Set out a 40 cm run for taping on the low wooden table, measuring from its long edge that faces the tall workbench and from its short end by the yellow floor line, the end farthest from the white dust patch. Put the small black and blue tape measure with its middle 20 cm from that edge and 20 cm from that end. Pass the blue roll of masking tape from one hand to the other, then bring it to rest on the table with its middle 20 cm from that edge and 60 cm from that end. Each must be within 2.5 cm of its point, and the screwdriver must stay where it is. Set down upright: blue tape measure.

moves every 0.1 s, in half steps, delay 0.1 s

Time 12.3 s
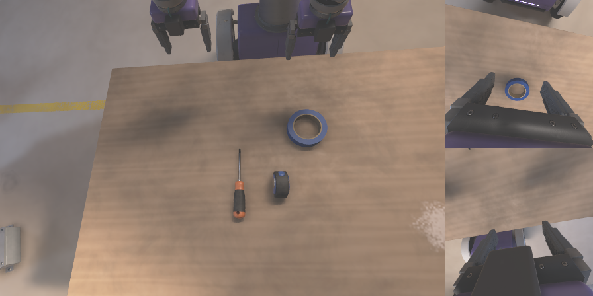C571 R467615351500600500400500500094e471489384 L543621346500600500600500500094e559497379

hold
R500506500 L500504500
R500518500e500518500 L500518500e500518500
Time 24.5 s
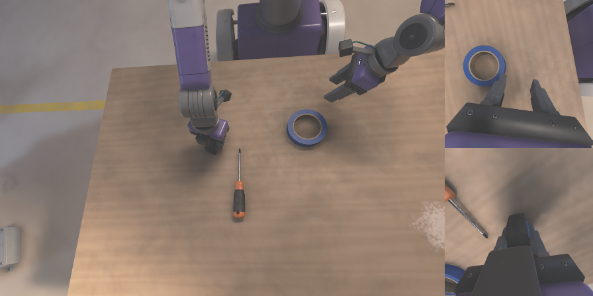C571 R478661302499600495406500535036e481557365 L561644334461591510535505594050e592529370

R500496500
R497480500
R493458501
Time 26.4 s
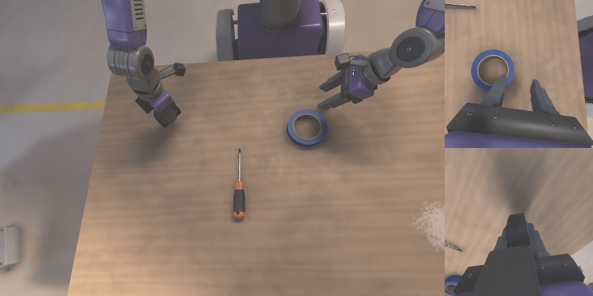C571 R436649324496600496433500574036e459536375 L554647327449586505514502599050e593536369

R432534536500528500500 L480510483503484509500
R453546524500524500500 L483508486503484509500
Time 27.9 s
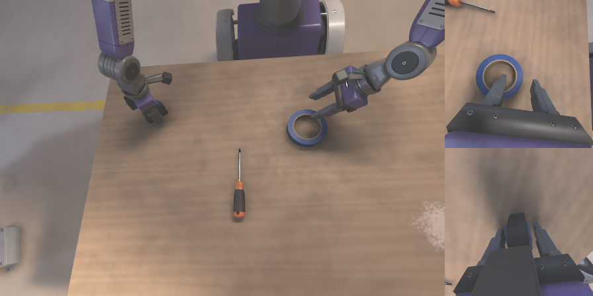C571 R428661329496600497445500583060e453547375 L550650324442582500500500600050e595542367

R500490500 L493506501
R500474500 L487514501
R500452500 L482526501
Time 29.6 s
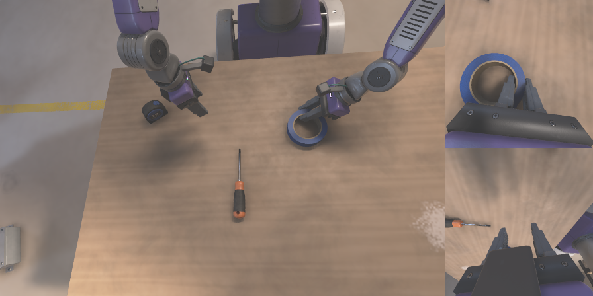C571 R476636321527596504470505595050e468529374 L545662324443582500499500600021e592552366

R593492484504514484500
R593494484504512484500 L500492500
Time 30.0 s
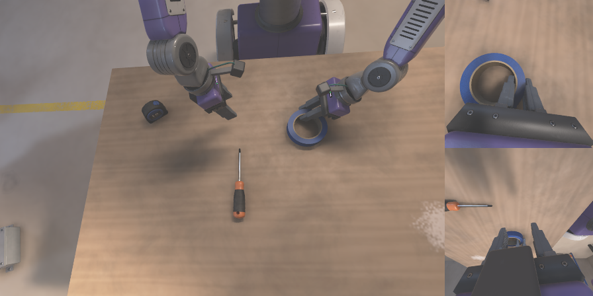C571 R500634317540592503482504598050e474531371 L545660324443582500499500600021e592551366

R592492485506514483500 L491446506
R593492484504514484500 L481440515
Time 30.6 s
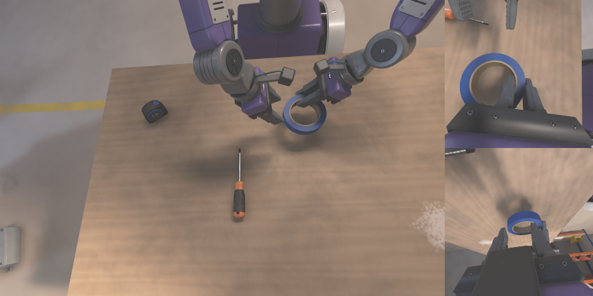C571 R527632312555584501496501600050e482535368 L538645330443582500499500600021e591534369

R534496495500504494500 L480490517
R516498496 L491496508
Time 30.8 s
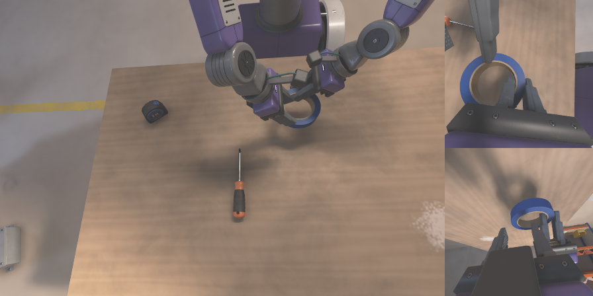C571 R533631311557582500499500600050e484536368 L535643333443582500499500600021e590533369

hold
hold
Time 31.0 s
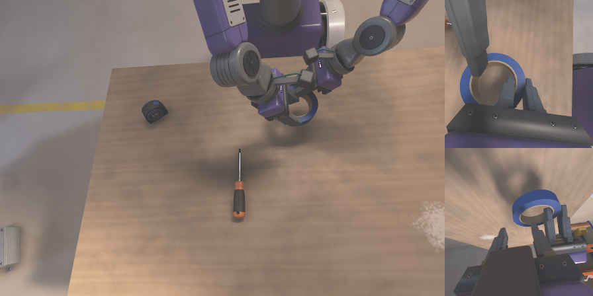C571 R533631311558582500499500600050e484536367 L534643333443582500499500600021e590533369

hold
hold
R504508501
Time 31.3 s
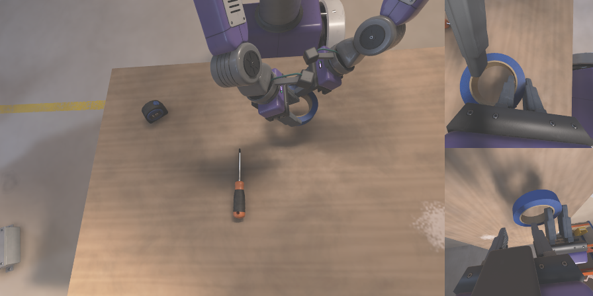C571 R533631311558582500499500600050e484536367 L534643333443582500499500600021e590533369

R511516500
R518528502
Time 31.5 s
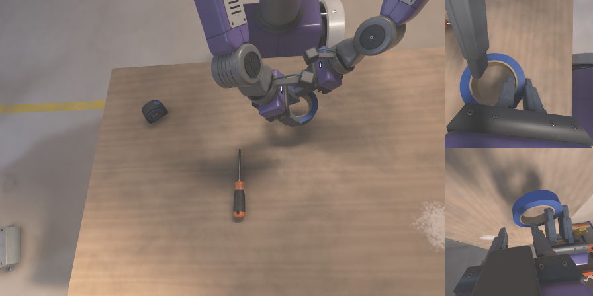C571 R535633311558582500499500600050e485538367 L534643333443582500499500600021e590533369

R520536500
R516540502
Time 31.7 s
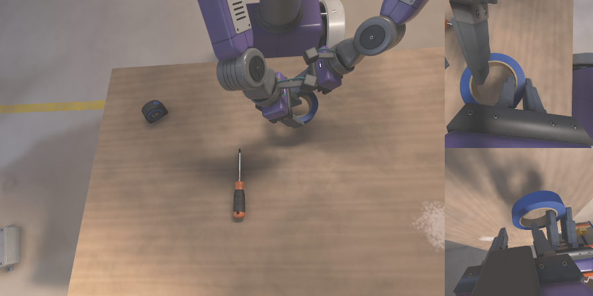C571 R537637311558582500499500600050e486541366 L534643333443582500499500600021e590533369

R510536501
R504526499
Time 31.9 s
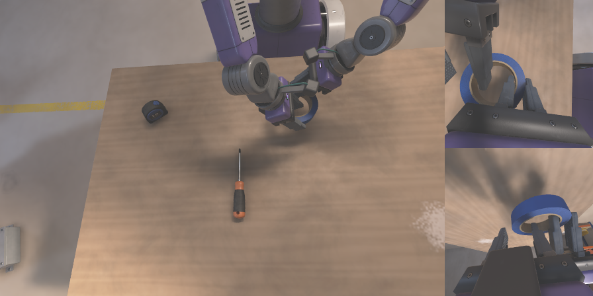C571 R538641312558582500499500600050e487544366 L534643333443582500499500600021e590533369

R503518500
R501510499
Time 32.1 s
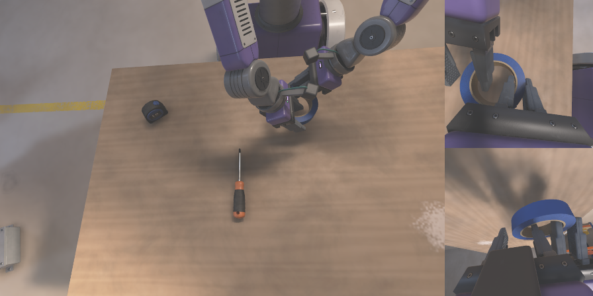C571 R538643312558582500499500600050e487546365 L534643333443582500499500600021e590533369

hold
hold
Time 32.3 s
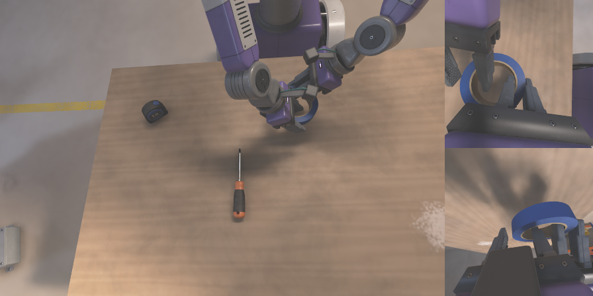C571 R538644311558582500499500600050e488546365 L534643333443582500499500600021e590533369

R499500501500500500460
R499500501500500500460
R500500500500500500460
hold
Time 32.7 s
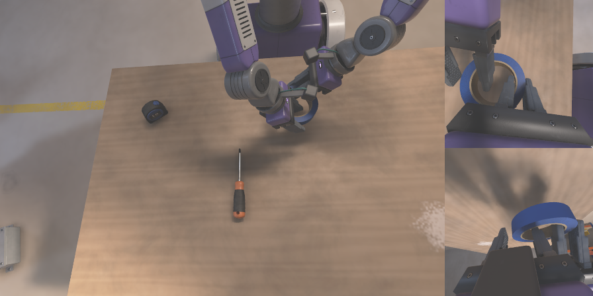C571 R538644311558582500499500600037e487546365 L534643333443582500499500600021e590533369

R500500500500500500462
hold
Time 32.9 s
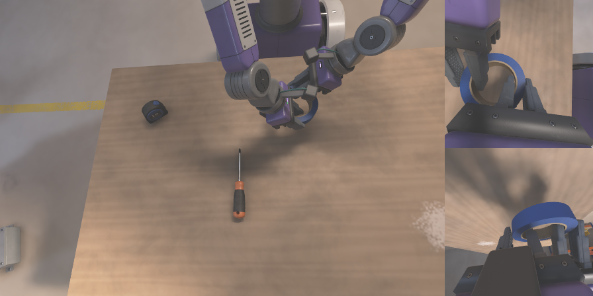C571 R538644311558582500499500600023e487546365 L534643333443582500499500600021e590533369

L500500500499502501500
hold
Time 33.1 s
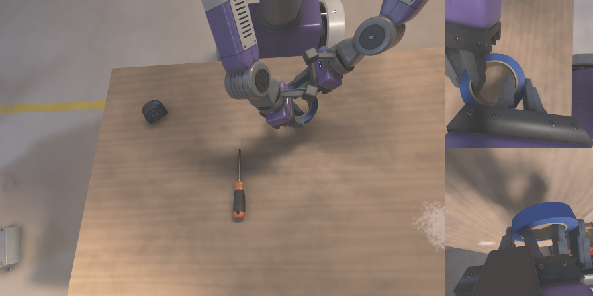C571 R538644311557582499500501600022e487546365 L534643333443582500499500600021e590533369

hold
hold
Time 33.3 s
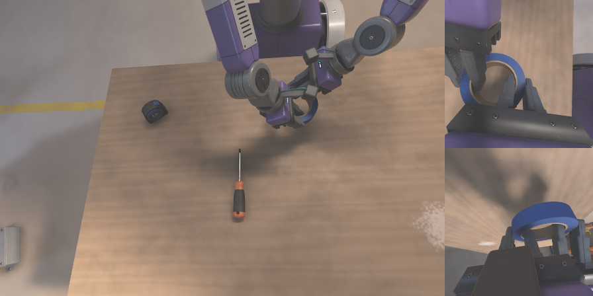C571 R538644311557582499500501600022e487546365 L534643333443582499499500600021e590533369

hold
L500500500500502500529
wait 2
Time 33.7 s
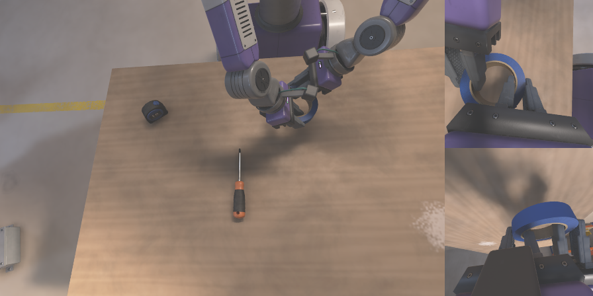C571 R538644311557582499501500600022e487546365 L534643333443582500499500600021e590533369

R501498501
hold
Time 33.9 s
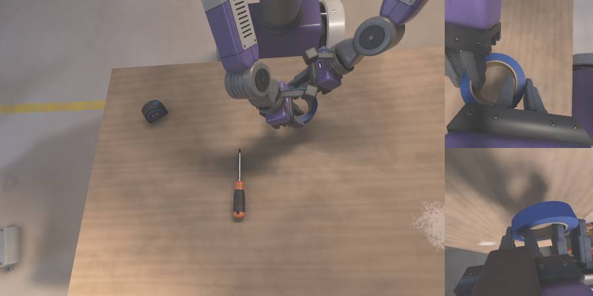C571 R538644312558582500499500600022e487546365 L534643333443582500500500600045e590533369

hold
L503492500
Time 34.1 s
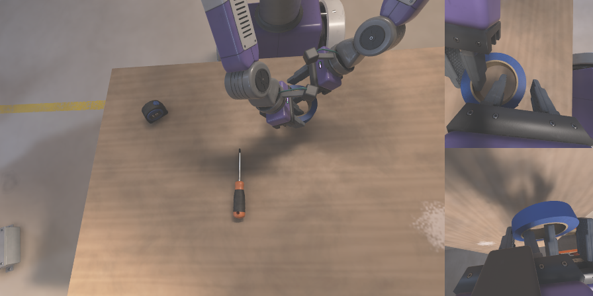C571 R538644312558582500499500600022e487546365 L534643333443582500500500600050e590533369

L506478500
L514458500
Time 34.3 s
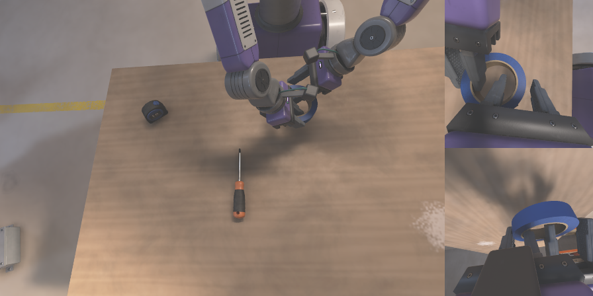C571 R538644311558582500499500600022e487546365 L535642333443582500500500600050e590531370

L528440500
R496502504 L551438500500500500540
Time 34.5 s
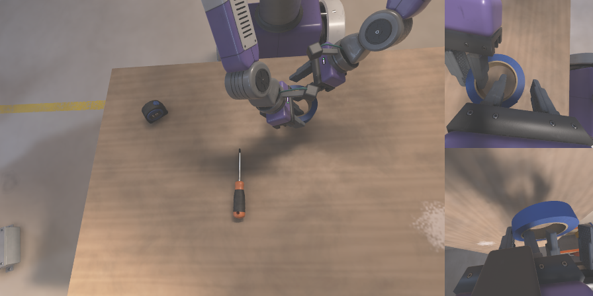C571 R538644311558582500499500600022e487546365 L538635333443582500500500600050e592526372

R486506511 L576452501500500500540
R473518521 L593464501501500501540
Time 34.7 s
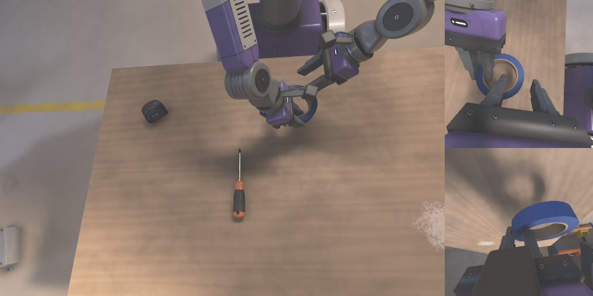C571 R537644313558582500499501600022e486546365 L546629333443582499500501600052e596521375

R462538532 L595470499501500501540
R463552531 L579476501500500500527
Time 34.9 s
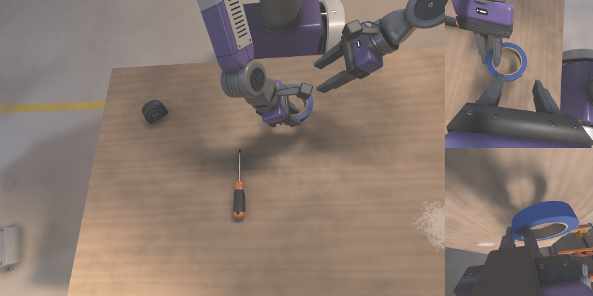C571 R533648316557582500499501600022e482547366 L557626333442582500500500600081e601518378

R477560520 L554484500
R490556510 L528492500
